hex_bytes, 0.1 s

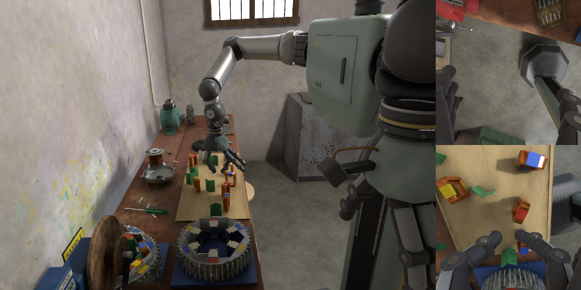R -20 510 995, 2 100 0, 100 -2 -4, 15, tips 0 -17 145, 23 103 129, 0 16 147, -23 97 134. L 187 249 268, 0 100 0, -16 0 99, 126, tips 0 76 145, 23 -74 147, 0 -74 147, -23 -74 147. Base. Camera 649, -2 38 93, 100 4 0

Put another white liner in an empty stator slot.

92A8208007E8809835DFC8008008008008008008008008008007F780D8018047FF800800800000800800800800800800800800800800800800800800800
